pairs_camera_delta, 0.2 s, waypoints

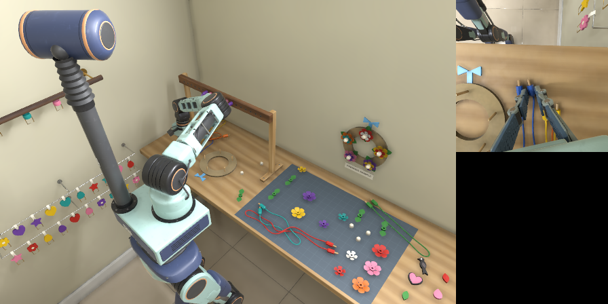R -218 15 1707, 0 84 55, -89 -25 38, 20. Base. Camera 1123, -7 -76 -65

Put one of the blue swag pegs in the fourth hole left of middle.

position x=+2 y=+7 z=+4 rotation rx=+0.4 ry=+0.1 rz=-0.2 grip=-20 | base forward=+0 left=+0 turn_left=+0.0
